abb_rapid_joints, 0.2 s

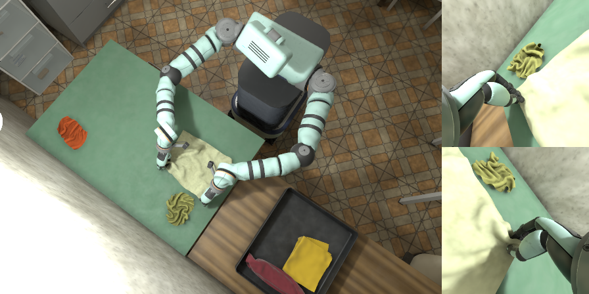R joints 101 44 -47 68 88 -100 68, 757 -139 15, -14 -1 -99, 99 7 -14, 10, tips 14 33 102, 18 52 103, 4 59 104. L joints 118 46 -83 67 87 -68 71, 790 92 21, 7 -1 -100, -99 9 -7, 0, tips 10 -44 102, 17 -33 102, 2 -43 106. Torso joints 38. Base. Camera 823 202 1245, -20 -15 -97, -57 82 -1
T_ROB_R: MoveAbsJ [101.3,43.5,-47.5,68.0,87.6,-100.2,67.6], vmax, fine, tool0;
T_ROB_R: g_MoveTo 9.8;
T_ROB_R: Set_thumb [13.9,33.1,101.7];
T_ROB_R: Set_index [17.7,52.1,103.5];
T_ROB_R: Set_middle [3.6,58.7,103.6];
T_ROB_L: MoveAbsJ [118.2,45.6,-82.7,67.3,86.8,-68.5,70.5], vmax, fine, tool0;
T_ROB_L: g_MoveTo 0.0;
T_ROB_L: Set_thumb [9.9,-44.1,101.9];
T_ROB_L: Set_index [16.9,-33.3,101.8];
T_ROB_L: Set_middle [2.2,-43.5,105.8];
Set_torso [37.7];
Set_base [0.0,0.0,0.0];

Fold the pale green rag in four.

T_ROB_R: MoveAbsJ [102.2,42.2,-47.3,64.3,86.7,-99.1,65.1], vmax, fine, tool0;
T_ROB_R: g_MoveTo 0.0;
T_ROB_R: Set_thumb [14.4,41.9,98.6];
T_ROB_R: Set_index [17.1,46.8,102.0];
T_ROB_R: Set_middle [3.5,55.0,103.2];
T_ROB_L: MoveAbsJ [118.2,45.6,-82.7,67.3,86.9,-68.5,70.6], vmax, fine, tool0;
T_ROB_L: g_MoveTo 0.2;
T_ROB_L: Set_thumb [17.4,-70.3,85.2];
T_ROB_L: Set_index [14.7,-18.2,91.9];
T_ROB_L: Set_middle [4.5,-30.8,98.5];
Set_base [0.0,-0.2,0.0];
